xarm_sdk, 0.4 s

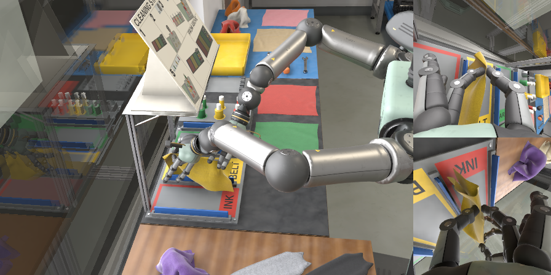R 606 155 127, 25 63 -73, -13 77 62, 0, tips 0 -13 145, 23 89 139, 0 4 147, -23 90 139. L 761 166 140, 71 -32 -63, 15 -80 58, 0, tips 0 16 146, 23 -87 141, 0 -2 147, -23 -78 145. Base. Camera 195 1290 1097, 30 -76 -58, -94 -33 -7
right.set_servo_cartesian([606.4, 154.7, 126.9, 139.6, 16.3, 176.4])
right.set_gripper_position(0)
right.move_thumb(0.0, -13.2, 145.0)
right.move_index(23.0, 88.9, 139.3)
right.move_middle(0.0, 4.5, 146.8)
right.move_ring(-23.0, 90.1, 139.2)
left.set_servo_cartesian([761.1, 166.3, 140.1, 137.6, -31.4, 36.2])
left.set_gripper_position(0)
left.move_thumb(0.0, 15.8, 145.9)
left.move_index(23.0, -87.0, 141.4)
left.move_middle(0.0, -1.6, 147.0)
left.move_ring(-23.0, -77.6, 145.1)
base.move(0.0, 0.0, 0.0)

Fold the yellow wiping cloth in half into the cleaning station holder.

right.set_servo_cartesian([606.4, 154.8, 126.9, 139.6, 16.3, 176.4])
right.move_thumb(0.0, -9.5, 143.8)
right.move_index(23.0, 88.1, 139.8)
right.move_middle(0.0, -1.9, 143.7)
right.move_ring(-23.0, 94.1, 136.3)
left.set_servo_cartesian([760.6, 166.1, 139.8, 137.6, -31.4, 36.2])
left.set_gripper_position(4)
left.move_thumb(0.0, 4.7, 141.9)
left.move_index(23.0, -87.8, 140.2)
left.move_middle(0.0, 12.4, 140.0)
left.move_ring(-23.0, -76.9, 145.9)
base.move(-0.1, 0.1, 0.0)
